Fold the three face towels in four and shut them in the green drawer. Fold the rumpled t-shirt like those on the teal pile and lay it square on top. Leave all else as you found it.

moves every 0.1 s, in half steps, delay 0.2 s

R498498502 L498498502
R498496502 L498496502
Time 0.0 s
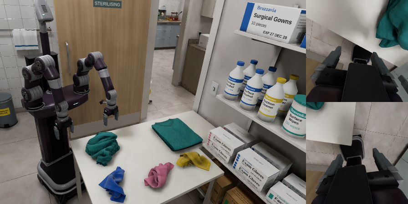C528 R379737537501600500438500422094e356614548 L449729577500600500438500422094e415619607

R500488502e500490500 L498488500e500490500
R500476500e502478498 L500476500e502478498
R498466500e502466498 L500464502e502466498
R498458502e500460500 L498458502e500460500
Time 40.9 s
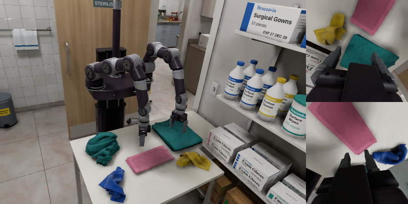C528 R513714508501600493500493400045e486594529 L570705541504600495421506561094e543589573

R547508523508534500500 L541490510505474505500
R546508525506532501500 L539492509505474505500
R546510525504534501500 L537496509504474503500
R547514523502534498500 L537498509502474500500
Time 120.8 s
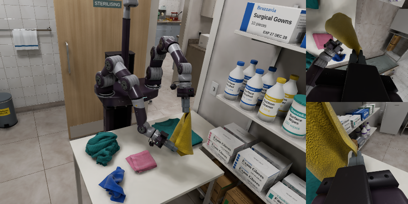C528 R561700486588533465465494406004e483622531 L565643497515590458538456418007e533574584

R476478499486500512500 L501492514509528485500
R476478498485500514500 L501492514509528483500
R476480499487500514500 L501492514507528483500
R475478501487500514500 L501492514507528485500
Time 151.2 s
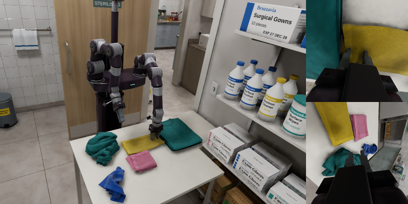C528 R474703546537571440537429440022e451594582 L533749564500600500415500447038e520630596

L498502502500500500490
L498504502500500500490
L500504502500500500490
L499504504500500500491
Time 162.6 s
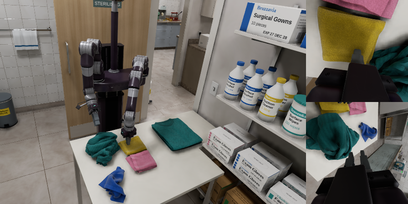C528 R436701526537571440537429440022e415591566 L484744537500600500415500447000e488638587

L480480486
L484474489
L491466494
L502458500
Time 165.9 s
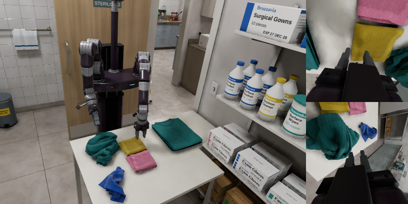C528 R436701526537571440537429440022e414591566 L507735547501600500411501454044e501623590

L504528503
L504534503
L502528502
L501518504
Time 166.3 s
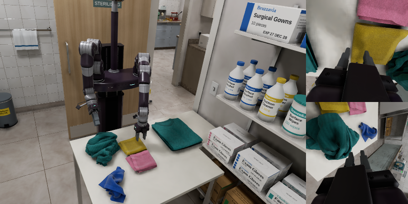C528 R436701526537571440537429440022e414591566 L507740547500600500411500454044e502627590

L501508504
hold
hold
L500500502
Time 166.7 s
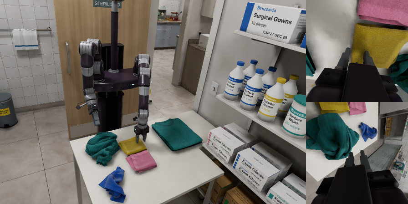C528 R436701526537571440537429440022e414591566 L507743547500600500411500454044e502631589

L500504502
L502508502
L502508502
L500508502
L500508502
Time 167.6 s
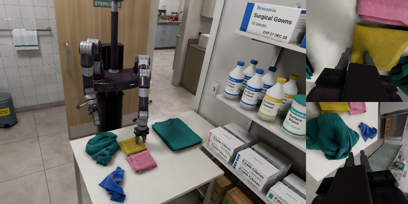C528 R436701526537571440537429440022e414591566 L507747547500600500411500454043e502635589

L502498502
L502496502
hold
hold
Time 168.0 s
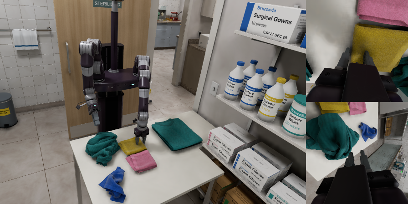C528 R436701526537571440537429440022e415591566 L507747547500600500411500454044e503635589

hold
hold
L500500502498500500460
L500500502498500500460
L501500504500500500490
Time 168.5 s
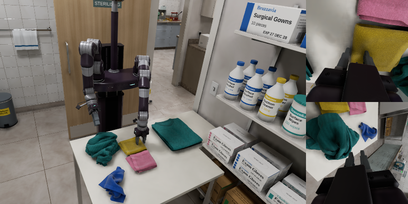C528 R436701526537571440537429440022e414591566 L507747547500600500411500454041e502635589

L501506506502500500495
L502502502500500500492
L501500504500500500492
L501504506500500500495
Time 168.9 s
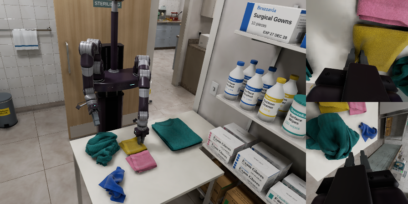C528 R436701526537571440537429440022e415591566 L507747546499600500411499454009e503634589

L501504504500500500495
hold
L501504504
L501502504
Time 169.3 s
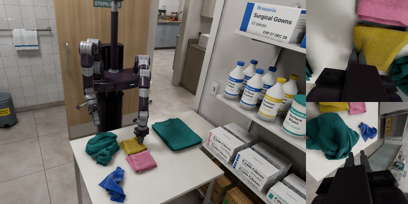C528 R436701526537571440537429440022e415591566 L507747546499600499411499454008e503634589

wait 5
L501490504502500498500
L499476506
L495462505502502498500
L494450501
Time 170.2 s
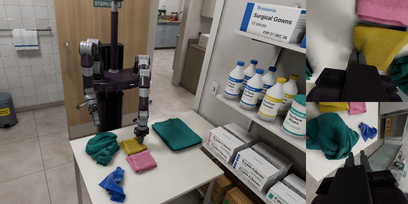C528 R436701526537571440537429440022e415591566 L507746547499600499411499454008e502633589

L488446498502498498500
L485448495
L479450490500498500500
L476452487
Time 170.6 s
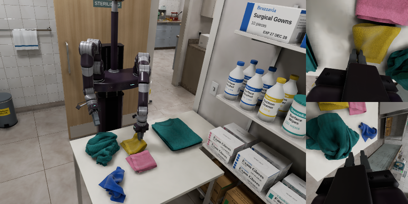C528 R436701526537571440537429440022e414591566 L505735546501600501412501453008e500623590

L476450487500498500500
L478450490
L481450492500498500500
L484450497502496500500
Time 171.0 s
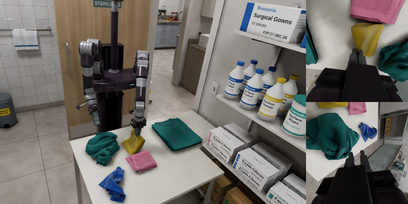C528 R436701526537571440537429440022e414591566 L500725543501600500412501452008e497616591

L488448498
L490446500500496500500
L491444504
L491448506500498500500
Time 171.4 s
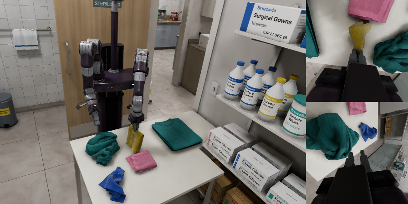C528 R436701526537571440537429440022e415591566 L496714542501600501413501450008e495608593

L493458505
L495470503500498500500
hold
L501496504
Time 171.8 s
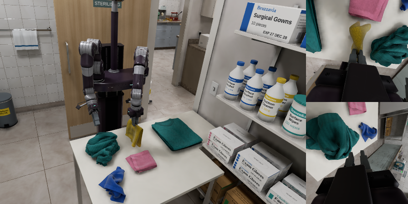C528 R436701526537571440537429440022e415591566 L495704542501600501414501449008e494602596

hold
hold
L500498502500498500500
hold
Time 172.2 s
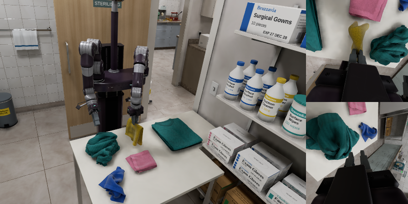C528 R436701526537571440537429440022e415591566 L494703542501600501414501448008e494602596

hold
L501498504
hold
hold
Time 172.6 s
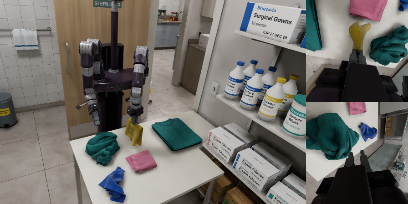C528 R436701526537571440537429440022e415591566 L494703542501600501415501448008e494602596

hold
hold
hold
hold
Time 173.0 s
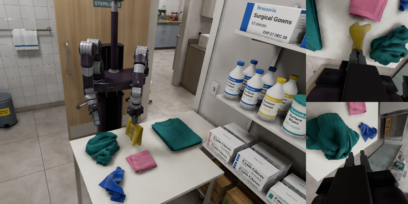C528 R436701526537571440537429440022e415591566 L494703542501600501415501448008e494602596

B492500500
B478500500
B463500501
B452500501
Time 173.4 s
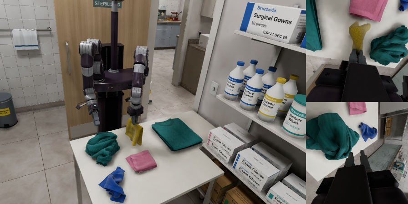C528 R436701526537571440537430440022e414591567 L494703543501600501415501448008e493602597

B446500501
B446500501
B452500501
B463500500
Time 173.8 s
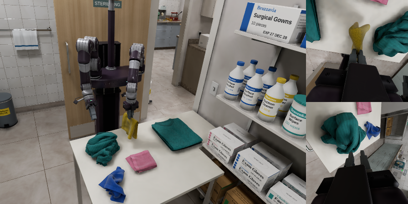C528 R426701544537570440537429440022e404591583 L484702561501600501415501448008e483601614

B479500500
B491499500
B491494500
B482486500
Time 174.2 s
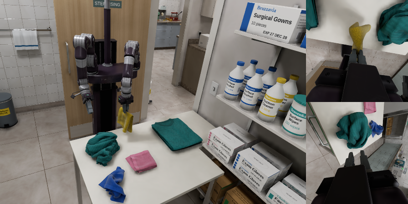C528 R417700558537570439537429440022e396591597 L475702575501600500415501448008e475602628

L493496505500500500500 B470478500
B461471500
B454467501
B451465501
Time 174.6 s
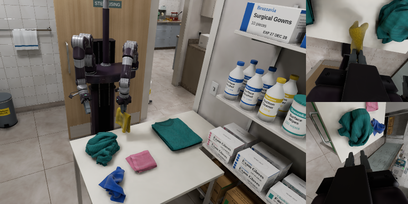C528 R408701561537571440538430440022e381591603 L465703578500600501415501448008e460601634

B451465501
B454467500
B461471500
B470477500
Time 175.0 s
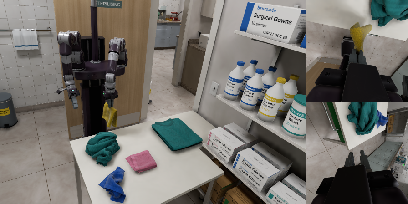C528 R382701572537571440538429440022e358591613 L440703589501600501415501448008e437602643

B479484500
B490493500
hold
hold
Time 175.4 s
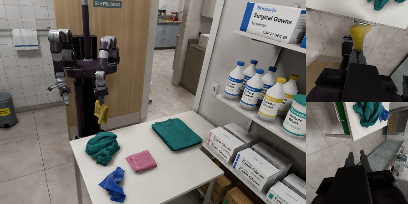C528 R368701577538570440537429440022e347591617 L426702594501600501415501448008e426602648

hold
hold
hold
hold
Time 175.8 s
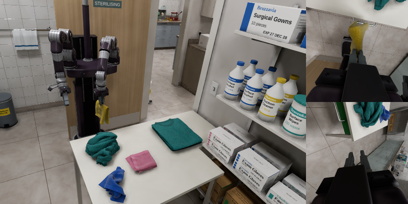C528 R370701577537571440538429440022e347591617 L428703594500600501415501447008e426602648

hold
hold
hold
hold
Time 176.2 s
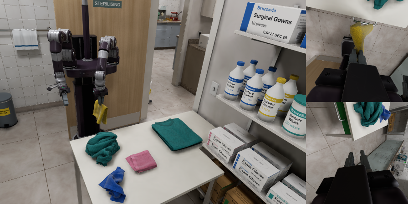C528 R369701577537571440538429440022e347591617 L427703594501600501415501448008e426602648

hold
R511512508498500500514 L514496515
R524530513 L531496528
R535546517496500497500 L547494541
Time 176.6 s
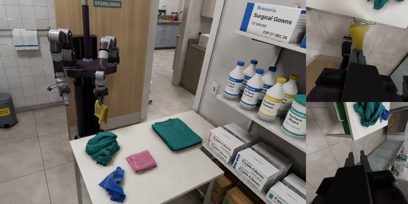C528 R369701577537571440538429440022e347591617 L427703594500600501415501447008e426602648

R543558522494500497500 L557494552
R546562525494500497500 L561492554
R544562525496502497500 L561492556500500500500
R544562525496502497500 L559492554
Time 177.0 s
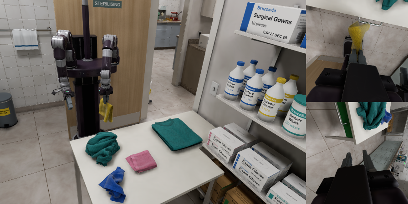C528 R377713580539568438536427442036e357607612 L438702603500600501415501448008e433595653

R547564523494500497500 L557494552
R547562521494500497500 L554496547500500500500
R549560519494500497500 L549496540
R550558517494500497500 L544498537
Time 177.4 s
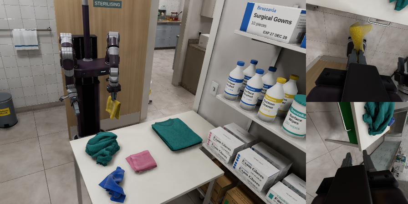C528 R387727585540565436534424444036e370623612 L450701614500600500415500448008e440591659

R550558514493500497500 L542498536
R553558510493500497500 L539498532
R555558508495500495500 L537498531
R556556506495500495500 L535498529
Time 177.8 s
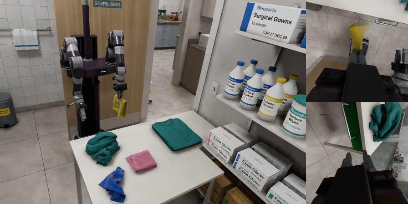C528 R397739587541562433532421448036e380635617 L459701621500600500415500448008e444589662

R558556505493500497500 L533498529
R557556502493500497500 L533498529
R554554504494500497500 L534498527
R544542504496500497500 L527498521
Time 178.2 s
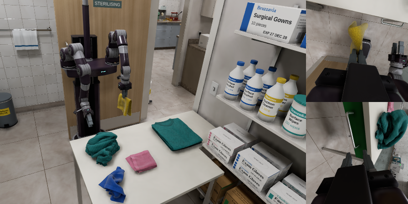C528 R410752588543556430530417452036e390651625 L467701627500600500415500448008e449588665

R530528504498500498500 L515498515
R516514503 L506498509
hold
hold
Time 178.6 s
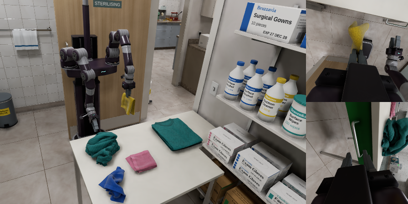C528 R420762589544553427528415455036e394663631 L474701632500600500415500448008e453588668

R498498500
hold
hold
R498498500
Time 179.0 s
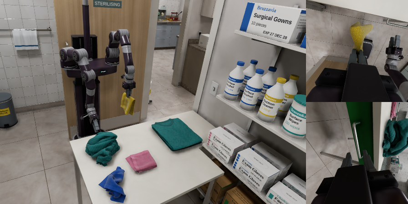C528 R420762589544553428528415454036e394663631 L474701632500600500415500448008e453588668

L496498499
hold
hold
hold
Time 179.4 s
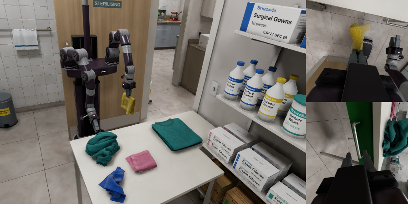C528 R420762589544553428528415454036e394662631 L473701632500600500415500448008e453588668

hold
hold
hold
hold
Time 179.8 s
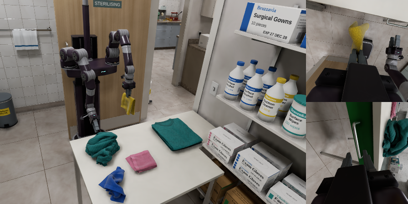C528 R420762589544553428528415454036e394662631 L473701632500600500415500448008e453588668

hold
hold
hold
hold
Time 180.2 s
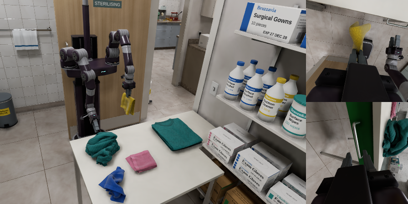C528 R420762589544553428528415454036e394662631 L473701632500600500415500448008e453588668

R501504494
R505510485
R510514478
R515518474
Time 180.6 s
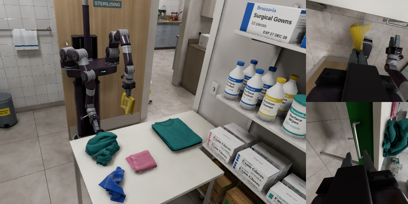C528 R420763588544553428528415454036e394663631 L473701632500600500415500448008e453588668

R515520472
R514518470500498500500
R514518470
R515520472
